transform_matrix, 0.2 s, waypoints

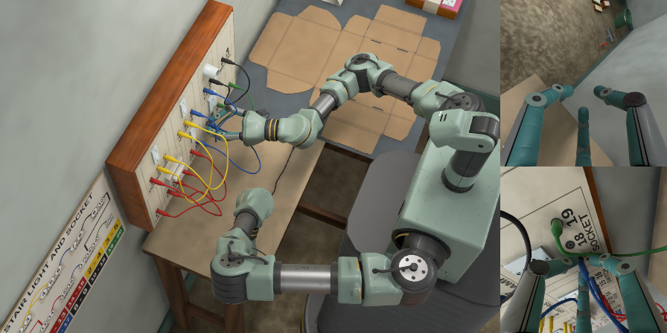R 641 -58 198, 96 23 -17, -29 78 -56, 20, tips 0 -18 146, 16 9 146, -16 9 146. L 438 286 51, 0 72 -69, 0 69 72, 36, tips 0 26 147, 23 -13 147, -22 -13 147. Base. Camera 155 766 1660, 20 -45 -87, -91 -41 0
right matrix: 0.002 -0.288 0.958 0.641 -0.586 0.776 0.234 -0.058 -0.810 -0.562 -0.167 0.198; gripper: 0.020; thumb: 0.000 -0.018 0.146; index: 0.016 0.009 0.146; middle: -0.016 0.009 0.146
left matrix: -1.000 -0.001 -0.005 0.438 -0.004 0.693 0.721 0.286 0.002 0.721 -0.693 0.051; gripper: 0.036; thumb: 0.000 0.026 0.147; index: 0.023 -0.013 0.147; middle: -0.022 -0.013 0.147
base: 0.000 0.000 0.000

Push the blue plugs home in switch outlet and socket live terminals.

right matrix: 0.003 -0.283 0.959 0.638 -0.587 0.776 0.231 -0.060 -0.810 -0.564 -0.164 0.200; gripper: 0.024; thumb: 0.000 -0.024 0.148; middle: -0.015 0.009 0.146
left matrix: -1.000 -0.001 -0.005 0.438 -0.004 0.693 0.721 0.286 0.003 0.721 -0.693 0.050
